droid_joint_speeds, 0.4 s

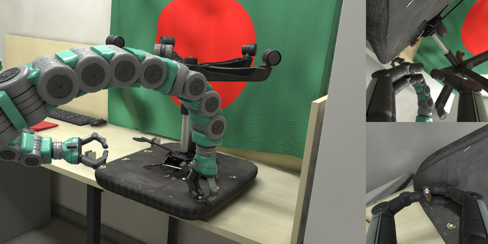R joints 23 20 7 12 -7 24 -89, 656 -588 69, 0 0 -100, 55 84 0, 12, tips 0 -15 129, 12 14 130, -12 14 130. L joints -9 17 -30 29 6 -30 -101, 681 -235 152, 58 -82 1, 58 42 70, 11, tips 0 15 130, 12 -13 131, -12 -14 131. Camera -406 -931 591, 90 36 -25, 39 -92 7

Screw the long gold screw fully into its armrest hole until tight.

[0.07, -0.01, -0.06, 0.02, 0.05, -0.02, -2.21, 0.97, 0.000, 0.012, 0.000, 0.000, -0.011, 0.000, 0.000, -0.013, 0.000, 0.00, 0.00, 0.00, 0.00, 0.00, 0.00, 0.00, 0.91, 0.000, 0.000, 0.000, 0.000, 0.000, 0.000, 0.000, 0.000, 0.000]
